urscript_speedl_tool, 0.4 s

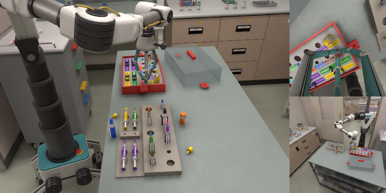R -17 570 975, -4 100 -1, -85 -4 -53, 7, tips 0 -9 199, 9 5 199, -8 5 199. Base. Camera 629, -2 57 82, 100 4 0

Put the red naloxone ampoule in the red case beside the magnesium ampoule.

speedl(in_tool([0.002, 0.001, 0.010, 0.00, 0.00, 0.00]), a=5)
rq_move(255)
set_thumb([0.000, 0.000, 0.000])
set_index([0.000, 0.000, 0.000])
set_middle([0.000, 0.000, 0.000])
set_base([0.000, 0.000, 0.000])
